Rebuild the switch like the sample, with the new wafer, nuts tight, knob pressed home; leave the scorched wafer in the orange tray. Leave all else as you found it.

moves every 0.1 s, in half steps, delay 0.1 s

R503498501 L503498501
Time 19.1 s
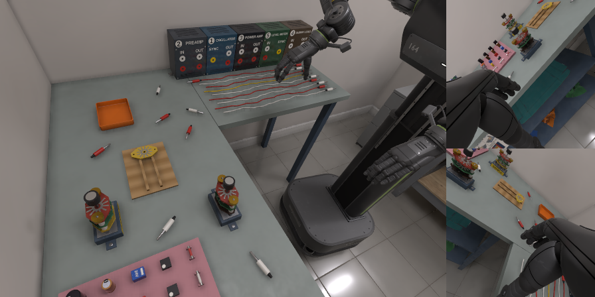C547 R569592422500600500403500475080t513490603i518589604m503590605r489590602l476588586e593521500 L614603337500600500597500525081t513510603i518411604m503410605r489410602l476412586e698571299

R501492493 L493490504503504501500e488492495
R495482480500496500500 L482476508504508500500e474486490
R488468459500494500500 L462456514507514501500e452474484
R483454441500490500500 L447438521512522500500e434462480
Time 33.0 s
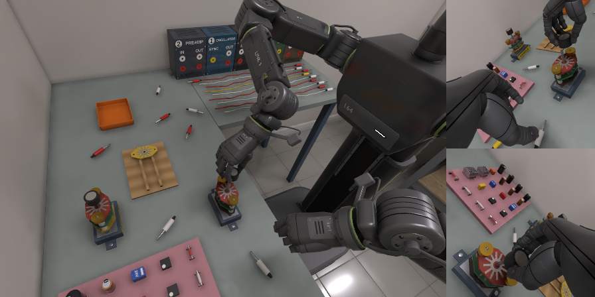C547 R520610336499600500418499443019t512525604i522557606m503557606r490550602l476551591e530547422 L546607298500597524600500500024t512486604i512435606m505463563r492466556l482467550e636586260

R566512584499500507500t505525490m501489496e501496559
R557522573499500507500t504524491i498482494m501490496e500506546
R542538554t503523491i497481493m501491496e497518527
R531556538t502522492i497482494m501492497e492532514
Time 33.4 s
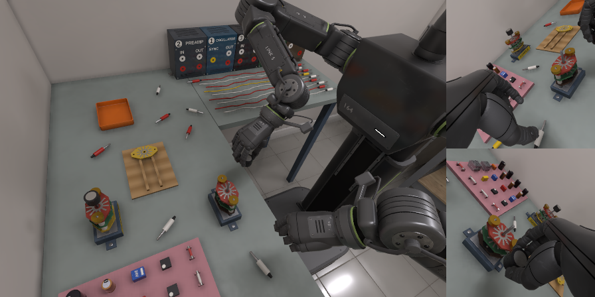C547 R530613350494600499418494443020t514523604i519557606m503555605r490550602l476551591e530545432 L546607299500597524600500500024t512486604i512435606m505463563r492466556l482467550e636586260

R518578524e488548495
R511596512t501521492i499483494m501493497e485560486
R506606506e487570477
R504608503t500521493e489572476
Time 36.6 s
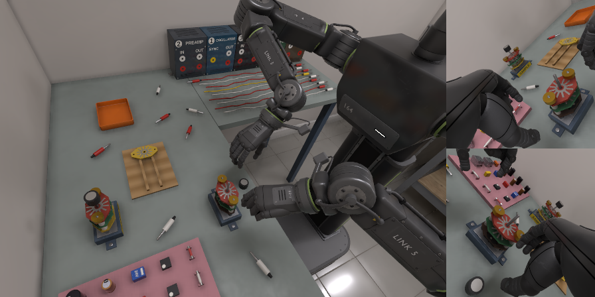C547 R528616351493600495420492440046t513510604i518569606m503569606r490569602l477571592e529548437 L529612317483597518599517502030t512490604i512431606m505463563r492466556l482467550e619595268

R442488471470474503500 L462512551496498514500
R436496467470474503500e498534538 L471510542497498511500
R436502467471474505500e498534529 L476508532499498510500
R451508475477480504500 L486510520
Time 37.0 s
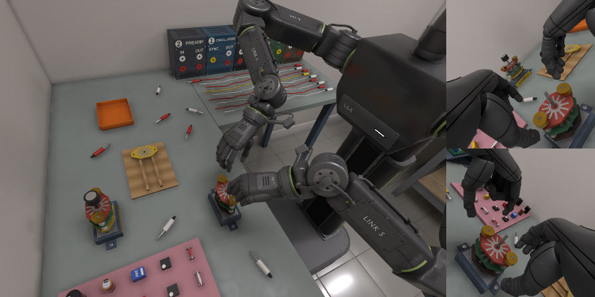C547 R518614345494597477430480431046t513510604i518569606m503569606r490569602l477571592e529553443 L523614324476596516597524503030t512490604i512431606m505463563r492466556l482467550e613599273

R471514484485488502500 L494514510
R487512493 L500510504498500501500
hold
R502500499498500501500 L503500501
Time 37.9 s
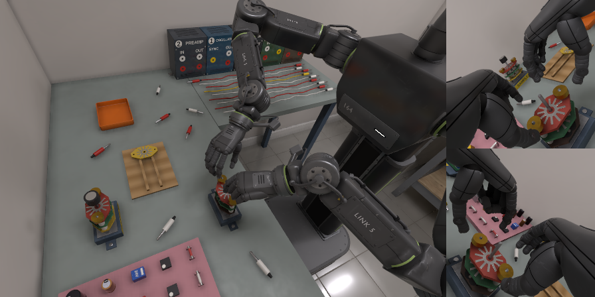C547 R514616342495595470434475429046t513510604i518569606m503569606r490569602l477571592e528557444 L521616325475596515597525503030t512490604i512431606m505463563r492466556l482467550e613600274

R503498498 L502498499
hold
hold
R502498499
L503500501
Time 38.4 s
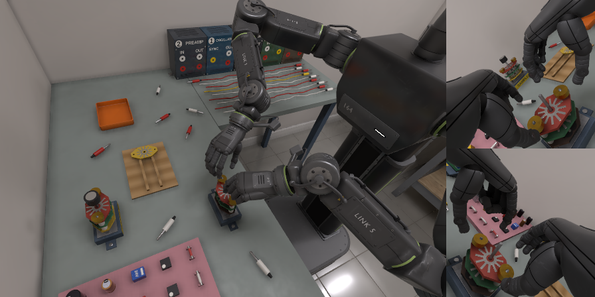C547 R514616342495595470434475429046t513510604i518569606m503569606r490569602l477571592e528557444 L521616325475596515597525503030t512490604i512431606m505463563r492466556l482467550e613600274

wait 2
Ri500501500m501499499
Rt500496501i499506501m501490495r500495499l500499500
Rt500488501i497513500m501475482r500480490l502485499
Rt500483499i496517498m501471467r502466471l505467487
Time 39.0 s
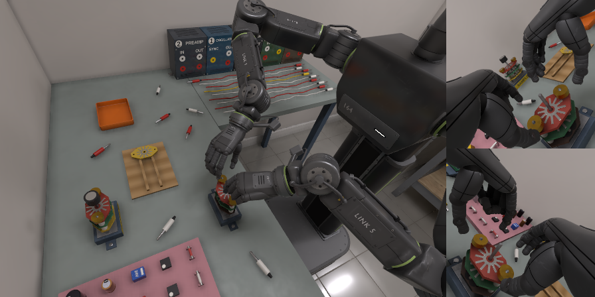C547 R514616342495595470434475429048t513507605i517573607m504562602r490566602l477570592e528557444 L522617325475596515597525503030t512490604i512431606m505463563r492466556l482467550e613600274

Rt500485498i496513497m501480465r502472459l505464468
Rm501492479l503479462
Ri499503499m501498492l501494475
Rm500500495l500501489
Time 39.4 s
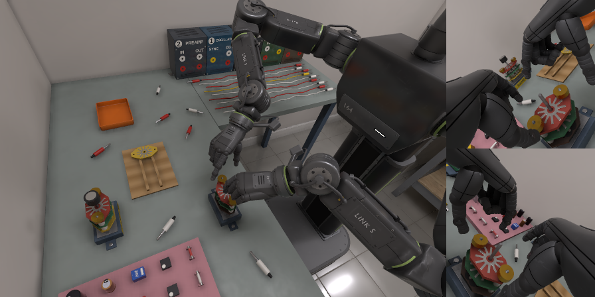C547 R514616342495595470434475429059t513490603i513588604m505536566r492534561l482532557e528557444 L522617325475596515597525503030t512490604i512431606m505463563r492466556l482467550e613600274

Rr500500498
Rr500500498l500501497
R503502501t500505501i500489502r500500497 L503500501
R503506501t500510501i500484502 L503506501
R501512502t500512501i500485501 L503510501
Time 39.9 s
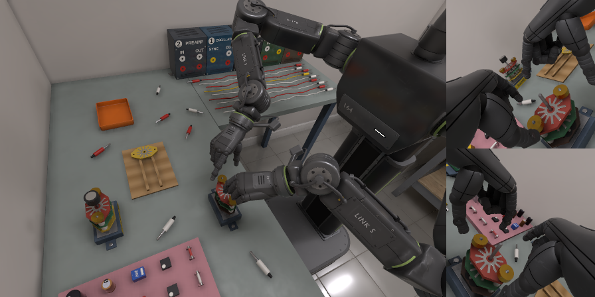C547 R514616342495595470434475429054t513493604i513583605m505537562r492533557l482533550e528557443 L522617325475596515597525503030t512490604i512431606m505463563r492466556l482467550e613600274

R501514502t500512500i500490500 L503514501
R501516502t500511500i500496500 L503516501501500502500
R503516501t500505500i500497500 L503518501
R503516501t499500500i500499500 L503518501
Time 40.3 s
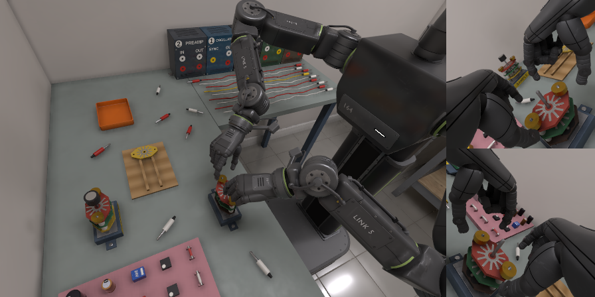C547 R514618342495595470434475429035t513506605i513570606m505537562r492533556l482533550e528559443 L522619325475596515597525503030t512490604i512431606m505463563r492466556l482467550e613601274

R503516501t501513499i501485498m501500499r500500498l500500499 L502516499
R503516501t500501500i499500500m501500500r500500499l501500500 L502516499
R503518501t500511499i500492499 L503516501
R501518502t499496500i499507500m500500501l500500501 L503516501
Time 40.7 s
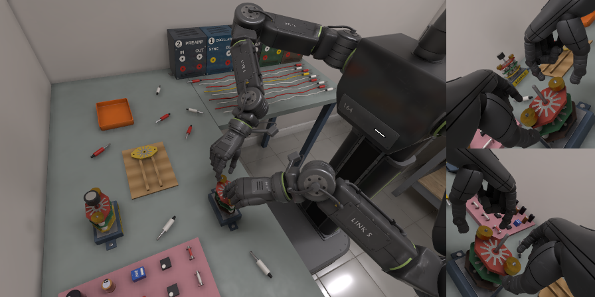C547 R514621342495595470434475429023t513514604i513562605m505537562r492533555l482533549e528561443 L522622325474595516597526503030t512490604i512431606m505463563r492466556l482467550e615603274

R501516502501500502500t500496500i500505500 L503516501
R501516502 L503516501
R503512501 L503514501500498500500
R514508501 L509510492
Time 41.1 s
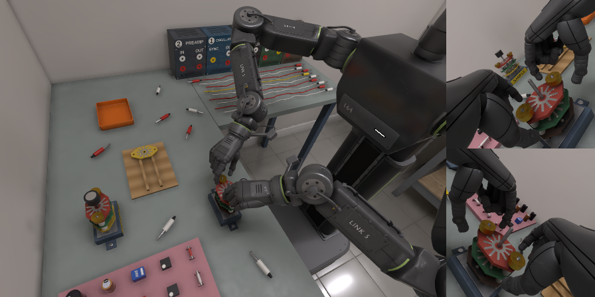C547 R514625342495595471434475429030t513510604i513569605m505537562r492533555l482533550e528564443 L522625325474595515597526503030t512490604i512431606m505463563r492466556l482467550e616605275

R536504503e500506496 L524504477
R545502498e499504494 L527500466e534486474
R541500486e496504481 L516498463
R511498482e496500477 L495498482
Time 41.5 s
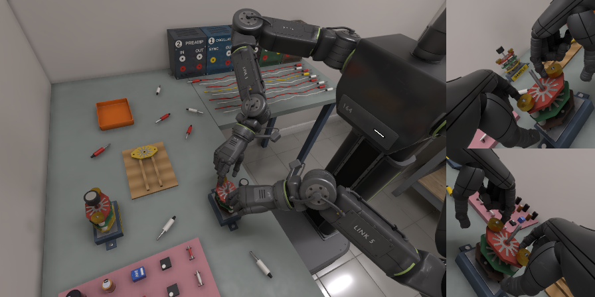C547 R518626342494595471434475429031t513510604i513569605m505537562r492533555l482533550e528565443 L524626322474595515597526503030t512490604i512431606m505463563r492466556l482467550e619605272

R474500490e498494488 L476500514
R449500508 L473498545
R448498529 L486498561
R465498543498500501500 L509498557
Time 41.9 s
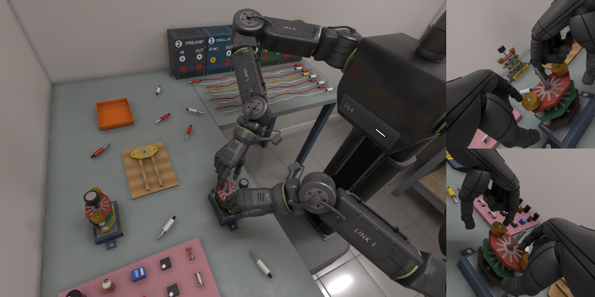C547 R515626341495596471434475429031t513510604i513569605m505537562r492533555l482533550e527564442 L521626323474595516597526503030t512490604i512431606m505463563r492466556l482467550e615604275

R490496547 L530498541
R516498532 L536498512
R538498511 L532498480
R549500489 L526498456
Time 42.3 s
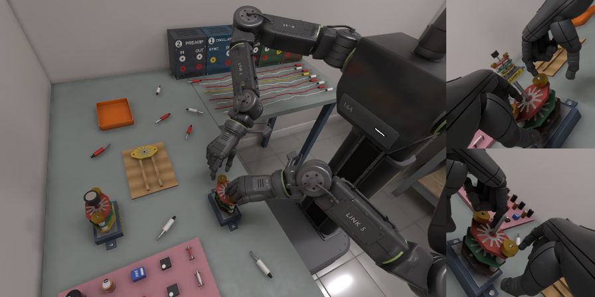C547 R512626347494595470434474429031t513510604i513569605m505537562r492533555l482533550e529564448 L524626330474595515597526503030t512490604i512431606m505463563r492466556l482467550e615606276

R556500478e493502476 L520500443
R552498466i503495500e491502464 L508500441
R540496452i504488501 L493498447i496509499
R509494456i505481502 L479496475i498513500
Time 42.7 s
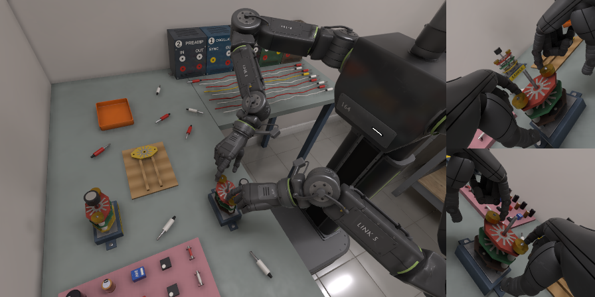C547 R518626346494595470433474430038t513509604i509584603m505537562r492533555l482533550e528565445 L526627323474595515597525502035t512490604i515421605m505463563r492466556l482467550e621604271

R465496478 L464496518i499505500
R441500506i501500500 L464498550i500500501
R440502527i500505500 L480500562i500498500
R464500541i499504500 L507500553
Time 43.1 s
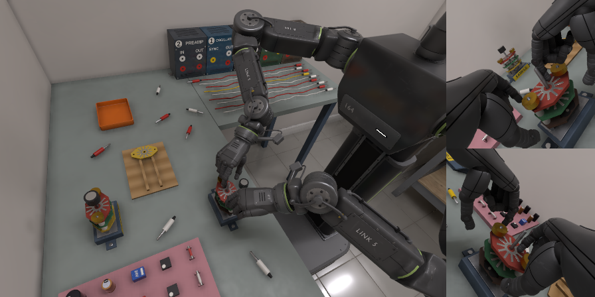C547 R517626340494595470434474429029t513509605i514565605m505537562r492533555l482533550e527565441 L522626322474595516597526503030t512490604i512433605m505463563r492466556l482467550e617604274

R492496546e509492541 L532498540e498508505
R519496533 L538498511
R536498512 L533498481
R549500489 L524500457
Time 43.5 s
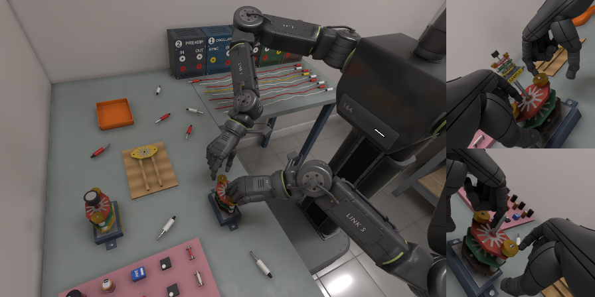C547 R512626347494595470434474429031t513509605i513569605m505537562r492533555l482533550e529564448 L525626330474595515597526503030t512490604i512431605m505463563r492466556l482467550e615606275

R555500476 L519500444
R551498464 L507498439i498502500
R539498451i504489501 L491496443i496507500
R510494457i505482502e493498463 L481494474i497512500
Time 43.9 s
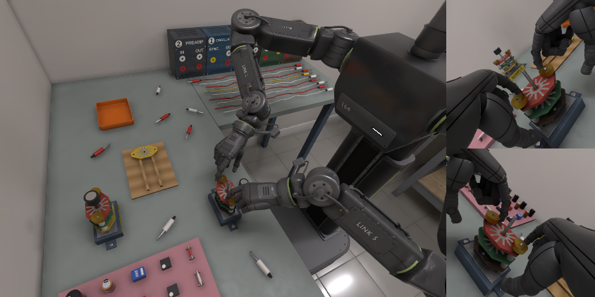C547 R519626344494595470433474430037t513509605i510581604m505537562r492533555l482533550e527566443 L526627322475596515597525503034t512490604i514424605m505463563r492466556l482467550e622603271

R468496479i502490501e496488477 L464496518i499505500
R444500506i501499500 L464500550i500501500
R441502526i500503500 L480502562i500499500
R464500541i499503500 L507500553
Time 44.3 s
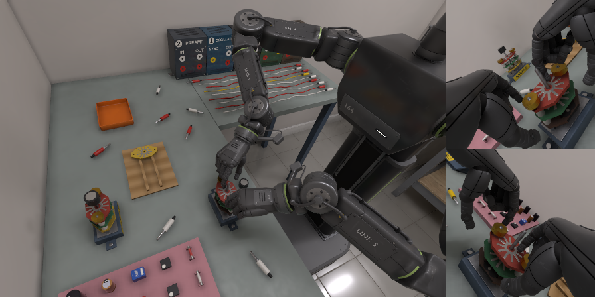C547 R515626341494595470434474429029t513509605i514566605m505537562r492533555l482533550e528564442 L522626323474595515597526503030t512490604i512432605m505463563r492466556l482467550e615605275

R492496546 L532496540i500499500
R514496529 L534496511
R530498499i500501500 L519498480
R529500479 L504500466
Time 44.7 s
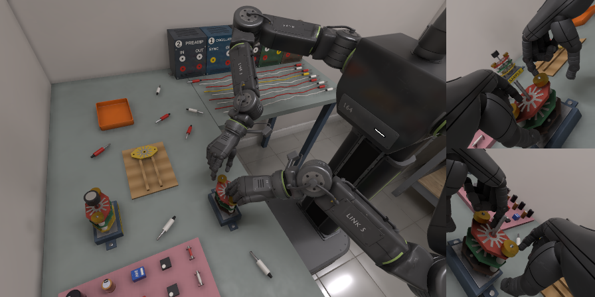C547 R512626347494595470434474429030t513509605i513568606m505537562r492533555l482533550e529564448 L524626330474595515597526503030t512490604i512431605m505463563r492466556l482467550e615606276

R520500479 L498500471
R514500488
Ri502496500
Li499503500
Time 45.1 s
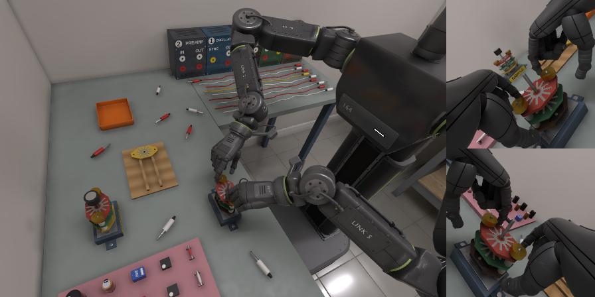C547 R515626345494595470434474430032t513509604i512572605m505537562r492533555l482533550e528565445 L524626325474595515597526503032t512490604i513428605m505463563r492466556l482467550e618605274

Ri502494500 Li499504500
Li499505500
Ri501493500
Ri501492500 Li499506500
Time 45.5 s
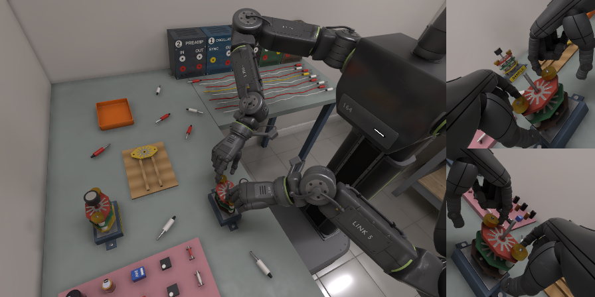C547 R515626344494595470434474430033t513509604i512573605m505537562r492533555l482533550e528565445 L524626325474595515597526503032t512490604i513428605m505463563r492466556l482467550e618605274

hold
Ri501491500 Li499507500
Li500507500
Ri502490500 Li500508500
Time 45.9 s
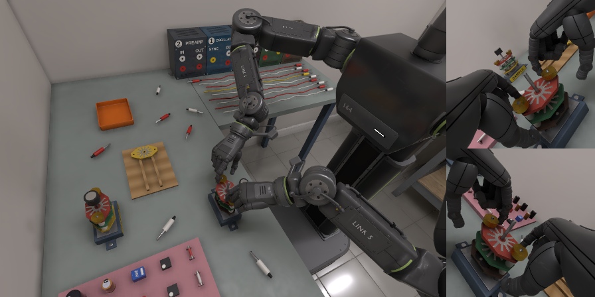C547 R515626344494595470434474430032t513509604i512572605m505537562r492533555l482533550e528565445 L524626325474595515597526503032t512490604i512428605m505463563r492466556l482467550e618605274

R509498500 L507498496
R520498495i502490500 L513498486i500508499
R536498494i501489499 L520498475i500509499
R543498503 L532498475e528488477
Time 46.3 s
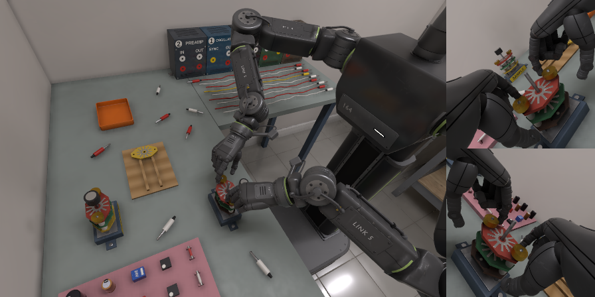C547 R516626344494595470434474430032t513509604i513572605m505537562r492533555l482533550e528565445 L524626324474595515597526503032t512490604i512428605m505463563r492466556l482467550e618605273

R540498519i501487499e503498510 L541498486i501511499
R522498536i500488499e507494528 L540498510i502510500
R500498541i499497500 L528498530i501502500
R477500533i499506501 L508500539i500495501
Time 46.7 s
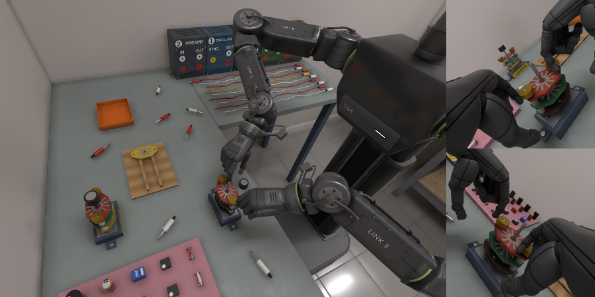C547 R522625347494595470434474429026t513509604i514560604m505537562r492533555l482533550e529565449 L531626322474595515596526503027t512490604i513438605m505463563r492466556l482467550e623604270

R465500520i499509501 L492500539i499494501
R463498500 L479500528i500495500
R471498484 L470498512i500496500
R485498469i499507500 L468498493i500494500
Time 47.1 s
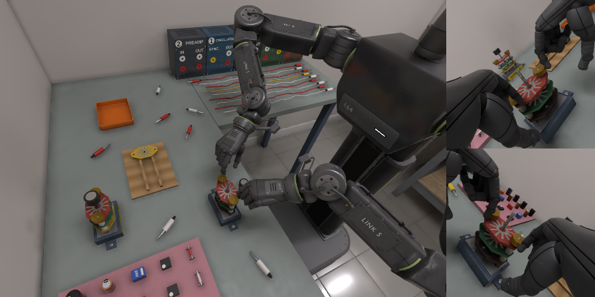C547 R517626350494595470434474429028t513509605i513563605m505537562r492533555l482533550e529564451 L530626328474595515597526503028t512490604i513436605m505463563r492466556l482467550e620605273

R502500460i500509500 L474500474i499495500
R524498461i500510500 L490500458i499494500
R542498469i502508500 L507498452
R547496490 L529496461
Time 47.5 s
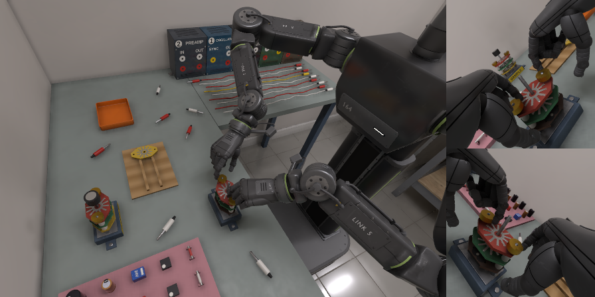C547 R516626345494595470434474430034t513509604i510575605m505537562r492533555l482533550e528565445 L525626325475595515597525503033t512490604i514427605m505463563r492466556l482467550e619604272

R544496512i503496501 L541496484i498504500
R523496533i502494501e507494528 L538498511i499504500
R500500541i500494501 L528500530i500504500
R477500536i499496500 L508500539i501503500
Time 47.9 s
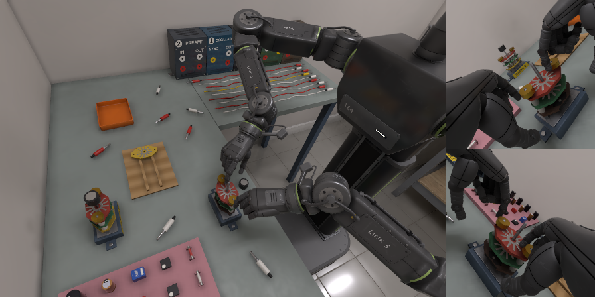C547 R522625346494595470434474429033t513509604i514573605m505537562r492533555l482533550e528566447 L530626321474595516597526504032t512490604i511428605m505463563r492466556l482467550e623604270

R464500525i497496500 L494500542i502502500
R457502506 L476500534
R463504487 L464500518
R482500469i498506500 L466498492
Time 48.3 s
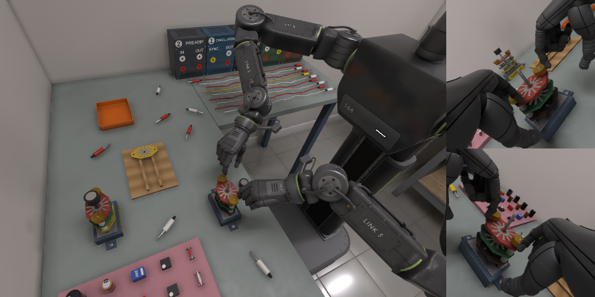C547 R518625350494595470435474429028t513509604i514563605m505537562r492533555l482533550e530564451 L530626328474595515597526504029t512490604i512435605m505463563r492466556l482467550e620606273

R502500460i498509500 L474498471i500497500
R524498461i499509500 L493498458i499495501e512482484
R542498469i501508500 L508498454
R549498489 L529498463i498500500
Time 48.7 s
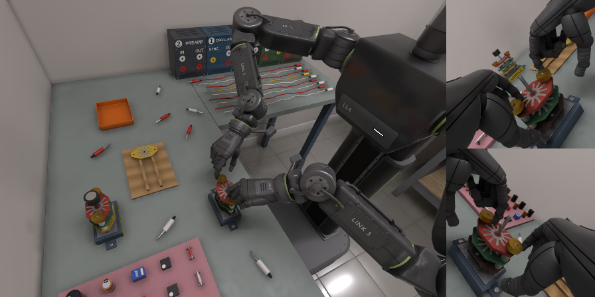C547 R515626346494595470433474430032t513509605i510572605m505537562r492533555l482533550e528565446 L525626326475595515597525503031t512490604i514430605m505463563r492466556l482467550e618605274

R544496512i503496500 L540496482i498504500
R525496532i502492500 L542496509i499506500
R502498540i501490500e509492532 L530498529i500505500
R477500536i500492500 L511500540
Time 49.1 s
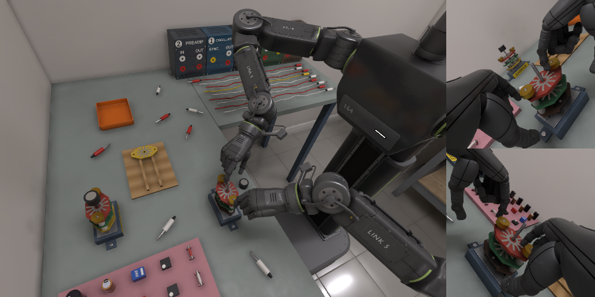C547 R522625346494595471434474429034t513509604i513575605m505537562r492533555l482533550e528566447 L530626321474595516596526504032t512490604i512429606m505463563r492466556l482467550e623604270

R461500524 L492500543i502502500
R459502505 L475500533
R467500486i498502501 L465498515i501499500
R487498468i498505501 L467498491i500496500
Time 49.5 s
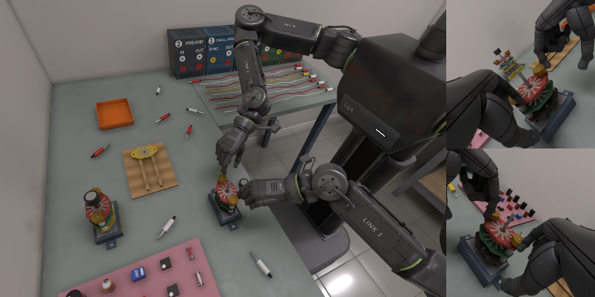C547 R517625350494595470434474429028t513509604i514563605m505537562r492533555l482533550e529564451 L530626328474595515597526503029t512490604i513434605m505464563r492466556l482467550e620606273

R505498460i498508501 L475498473i500495500
R524498461i499508500 L491500459i499494500
R542498469i501508500 L507498452i498495500
R549498486 L529498461
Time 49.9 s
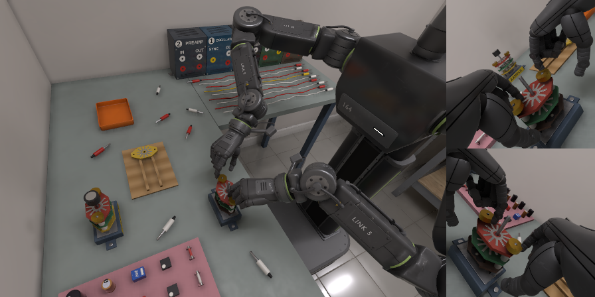C547 R515626346494595470433474430032t513509605i510571605m505537562r492533555l482533550e528564446 L525626327475595515597525503031t512490604i514430606m505464563r492466556l482467550e618605274

R545496511i503496501 L542496481
R525496532i502492501e507496528 L540496510i499504500
R501498543i501493500 L528498530i500504500
R477500536i500494500 L509500541
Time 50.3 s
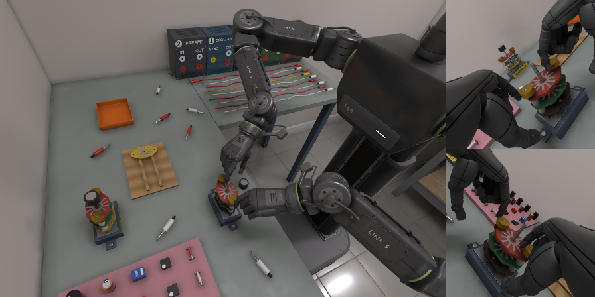C547 R522625346494595471434474429033t513509604i513573606m505537562r492533555l482533550e528565447 L530626321474595516596526504032t512490604i512428605m505464563r492466556l482467550e623604271

R464502525 L492500543i502503500
R459502505 L476502534
R464500486i498503500 L466502517e467498514
R485498469i498506500 L467500494i501495500
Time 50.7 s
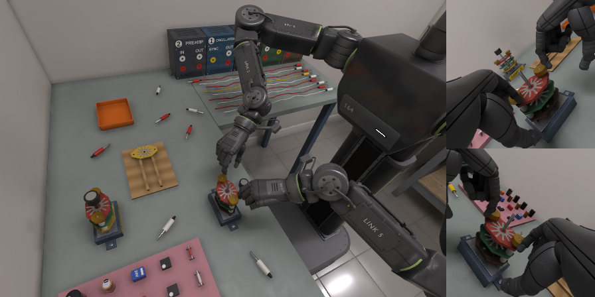C547 R517625350494595470434474429027t513509604i514562605m505537562r492533555l482533550e529564450 L529626328474595515597526504028t512490604i512436605m505464563r492466556l482467550e619606274

R501498461i498508500 L472500475
R511498466i499509500 L483498473i499493500
Ri501509500 L493498479i498493500
R513498486
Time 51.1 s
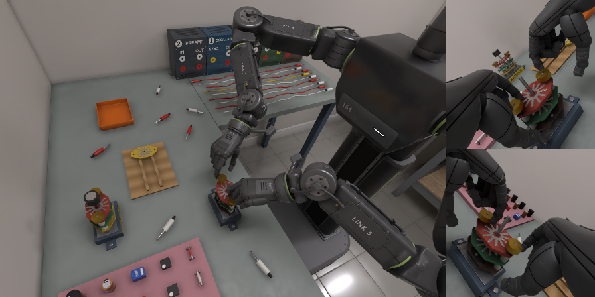C547 R515625346494595470434474430032t513509605i510572605m505537562r492533555l482533550e528565446 L524626326474595515597525503031t512490604i514430605m505464563r492466556l482467550e617604273

hold
Ri501498501 Li499502500
Li499504500
Ri501496500 Li500505500
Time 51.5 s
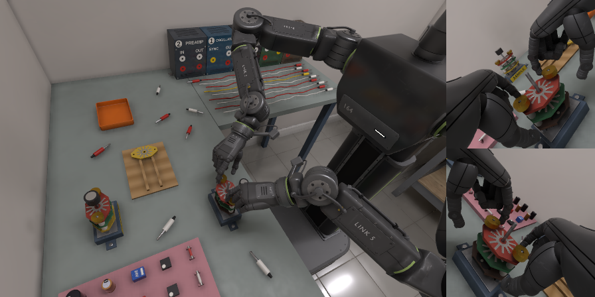C547 R516625344494595470434474429033t513509604i512574605m505537562r492533555l482533550e528565445 L525626325474595515597526503033t512490604i512426605m505464563r492466556l482467550e618604273

R506498499i501495500 L503498498i500506500
R519498496i500495500 L511498487
R532498496i500495500 L518498476i500506501
R540498505i500493500e500502500 L530498476i501507501
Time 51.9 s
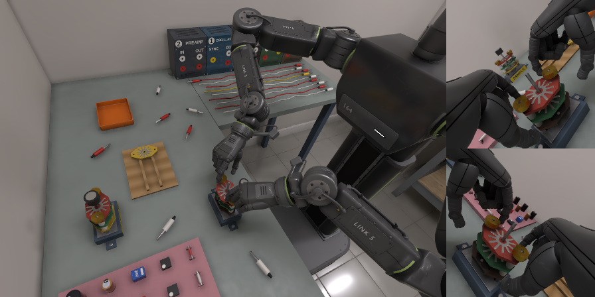C547 R516625344494595470434474429033t513509604i513573605m505537562r492533555l482533550e528565445 L525626324474595515597526503033t512490604i512427605m505464563r492466556l482467550e618604273

R538498518i501491500e503498510 L539498487i501509500
R522498531i501489500 L539498508i501510500
R502498540i500490500 L532498528
R479498537i499497500 L512500541i501502500
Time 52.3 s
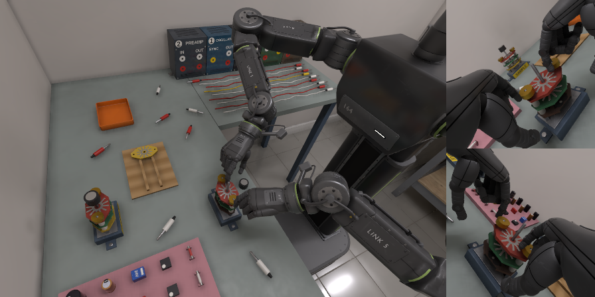C547 R522625346494595471434474429031t513509604i514568605m505537562r492533555l482533550e528565447 L530626321474595516596526504030t512490604i512433605m505464563r492466556l482467550e623604270

R465500524i499503500 L493500541i500497500
R463500503 L477500529i500496500
R470498483i500504500 L470500512
R487498468i500505500 L468498493i499495500
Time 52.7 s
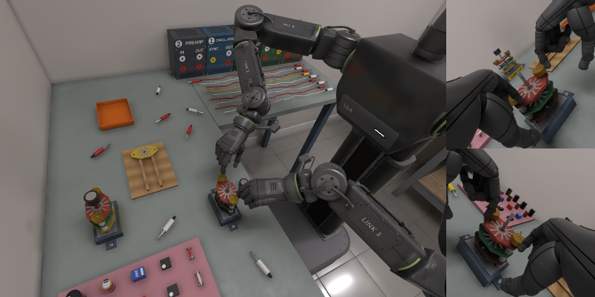C547 R517625350494595470434474429029t513509605i513565605m505537562r492533555l482533550e530564451 L530626328474595515597526503028t512490604i513435605m505464563r492466556l482467550e620606273

R502498460i500507500 L473500472i499494500
R524498461i501508500 L489500460i499495500
R542498469i502507500 L509498451i498495500
R549496489i503501501e498500492 L529498463
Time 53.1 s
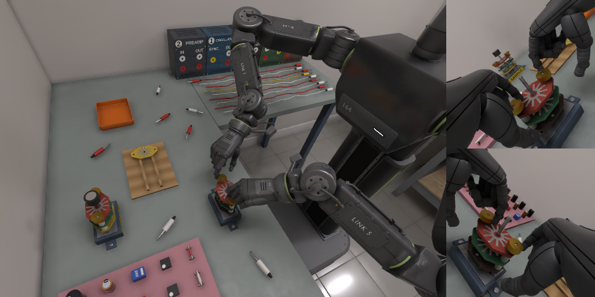C547 R515625346494595470433474430032t513509605i510572605m505537562r492533555l482533550e528565446 L525626326475595515597525503031t512490604i514429606m505464563r492466556l482467550e618605274

R544496512i503496501 L540496482i498503500
R523496533i502494501 L540496510i500504500
R500500541i500494500 L528498530i500504500
R477502536 L509500541i501503500e487508510
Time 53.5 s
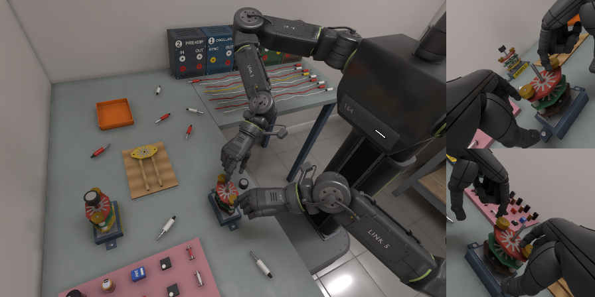C547 R522625346494595470434474429033t513509604i514573606m505537562r492533555l482533550e528565447 L530626321474595515596526504032t512490604i511428605m505464563r492466556l482467550e623604271

R464502525i497497500 L493500545i502503500e470506517
R458504507i496500500 L476502534i502501500
R464500486 L466500517
R484498468i499504500 L467500491i501496500
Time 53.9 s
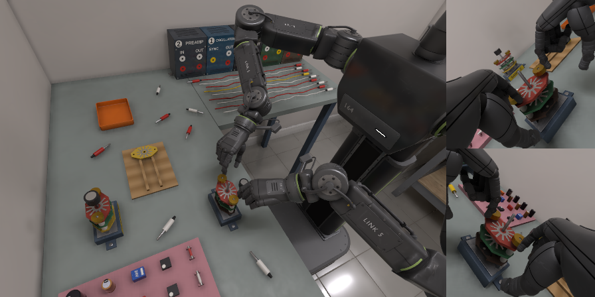C547 R517625350494595470434474429029t513509605i513565605m505537562r492533555l482533550e530564451 L530626328474595515597526504029t512490604i512435605m505464563r492466556l482467550e620605273

R505496460i499503500 L475498473i500497500
R526498465i500503500 L491498459i499495500
R541498475e493502476 L508498454i498496500
R545498495i502496500e499502494 L527498462i498500500
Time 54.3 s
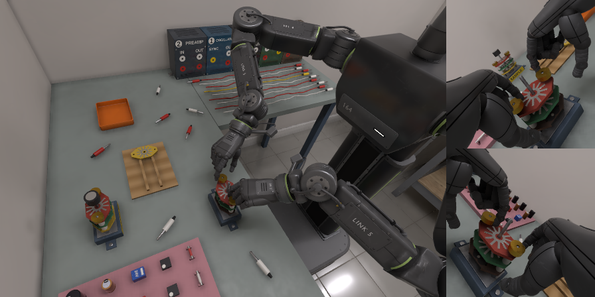C547 R515625345494595470434474430033t513509605i510574605m505537562r492533555l482533550e528564446 L525626326474595516597525503031t512490604i515429605m505464563r492466556l482467550e617605273

R540498514i502493500e502498512 L540496482i497505500
R523498533i502492500 L541496507i498507500
R501498543i501494500 L530496529i499507500
R479500537i500497500 L511500540i501504500
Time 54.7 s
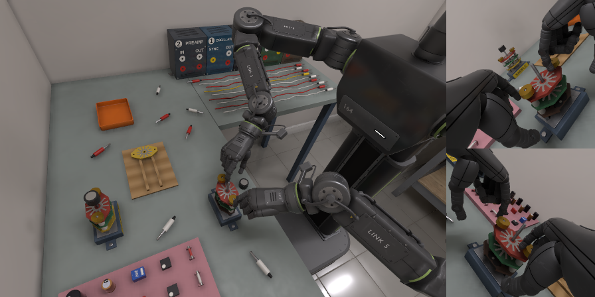C547 R522625346494595471434474429031t513509604i513569605m505537562r492533555l482533550e528564446 L530625321474595516596526504032t512490604i511429605m505464563r492466556l482467550e623604270

R464500522 L493500541
R463500500i499502500 L476502532i501499500
R468498484 L468500513i501498500
R487500468i500505500 L468498493i500495501
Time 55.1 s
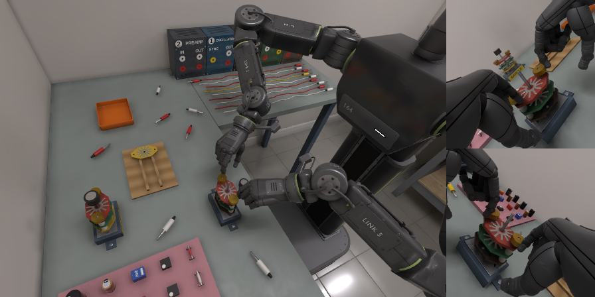C547 R517625350494595470434474429029t513509605i513565605m505537562r492533555l482533550e530564451 L530626328474595515597526503028t512490604i512436605m505464563r492466556l482467550e620606273

R503500461i500505500 L473498472i500493501
R526500465i501504500 L488500459i499492500
R541498475 L507500452i498493500
R547498494i502496501e499502494 L528498464
